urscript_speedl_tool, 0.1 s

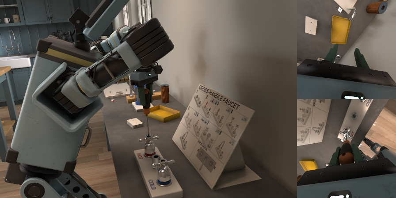R -30 304 981, -1 100 0, -62 -1 -78, 33. L -12 254 1501, 27 95 14, 77 -30 57, 50. Base. Camera 570, -2 29 96, 100 7 0

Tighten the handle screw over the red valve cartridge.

speedl(in_tool([0.001, 0.002, -0.005, -0.01, 0.02, 1.36]), a=5) # right
rq_move(255) # right
speedl(in_tool([0.000, 0.000, 0.000, 0.00, 0.00, 0.00]), a=5) # left
rq_move(138) # left
set_base([0.000, 0.000, 0.00])
